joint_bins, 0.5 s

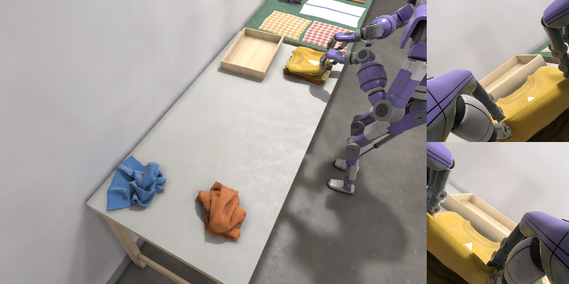R joints 27 46 -55 139 -20 -68 66, 381 -91 117, 39 10 -92, 91 14 40, 2, tips 10 35 124, 22 50 126, 6 53 127, -13 50 123. L joints 18 30 -44 136 -18 -66 47, 384 45 117, 37 -13 -92, -90 18 -39, 0, tips 20 -38 125, 21 -55 127, 1 -50 125, -13 -47 122. Torso joints 483. Base. Camera 337 1474 1091, 28 -56 -78, -90 -44 0

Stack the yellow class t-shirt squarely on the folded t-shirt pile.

109 126 124 111 97 148 143 0 128 128 128 128 128 128 128 128 128 128 128 128 109 129 126 112 103 157 142 0 128 128 128 128 128 128 128 128 128 128 128 128 128 128 128 128
